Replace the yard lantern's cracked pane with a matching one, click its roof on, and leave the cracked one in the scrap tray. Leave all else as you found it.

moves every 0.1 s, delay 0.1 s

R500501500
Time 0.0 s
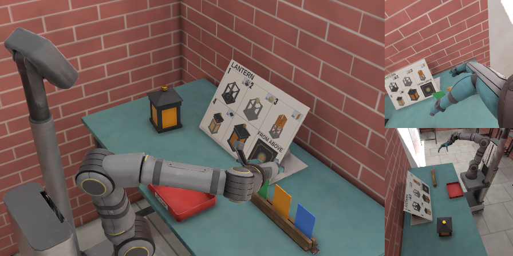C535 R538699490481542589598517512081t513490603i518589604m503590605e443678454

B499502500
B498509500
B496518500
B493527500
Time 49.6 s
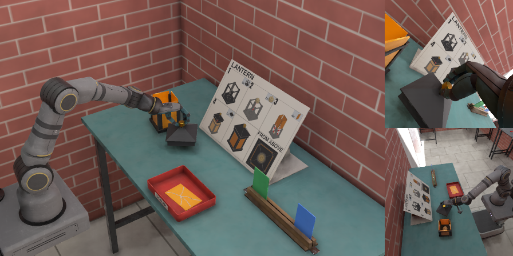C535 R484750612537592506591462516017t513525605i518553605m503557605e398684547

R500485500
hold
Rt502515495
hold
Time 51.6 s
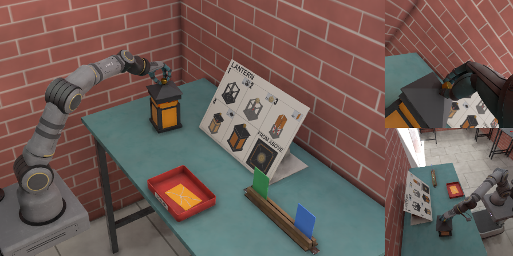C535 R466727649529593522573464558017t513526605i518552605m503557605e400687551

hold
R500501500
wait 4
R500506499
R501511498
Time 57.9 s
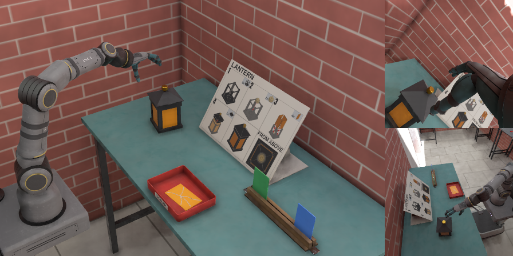C535 R454713640532591525571459557081t513490603i518589604m504589606e385679541

hold
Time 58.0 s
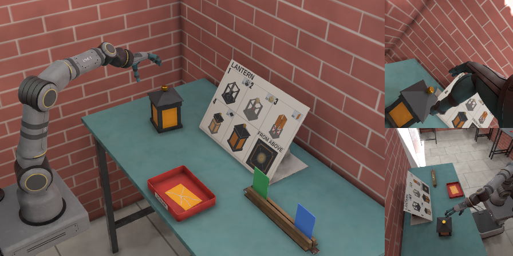C535 R454713640532591525571459557081t513490603i518589604m504589606e385679541

hold
hold
hold
hold
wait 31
done
